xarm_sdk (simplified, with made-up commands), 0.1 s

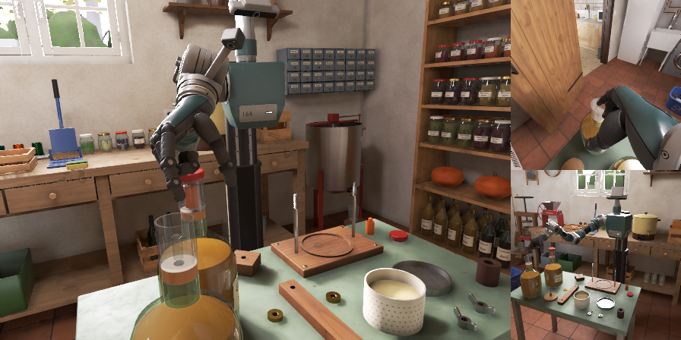R 801 -250 337, 50 29 -82, 52 -86 1, 50, tips 6 3 124, 12 91 126, 6 44 75, -10 40 66, -22 39 60. Base. Camera 1229 -297 455, -94 25 -24, 26 96 -4
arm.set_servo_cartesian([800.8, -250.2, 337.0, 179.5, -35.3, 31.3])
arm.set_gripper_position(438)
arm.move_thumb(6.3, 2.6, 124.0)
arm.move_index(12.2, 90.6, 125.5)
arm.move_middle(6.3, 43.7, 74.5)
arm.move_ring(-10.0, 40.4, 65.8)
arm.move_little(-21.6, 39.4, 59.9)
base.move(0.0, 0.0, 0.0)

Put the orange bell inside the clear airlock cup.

arm.set_servo_cartesian([766.8, -207.9, 330.1, 179.6, -35.3, 34.3])
arm.set_gripper_position(193)
arm.move_thumb(15.3, 21.6, 124.0)
arm.move_index(15.2, 71.6, 125.5)
arm.move_middle(6.3, 43.6, 74.5)
arm.move_ring(-10.0, 39.6, 65.8)
arm.move_little(-21.4, 39.5, 60.0)
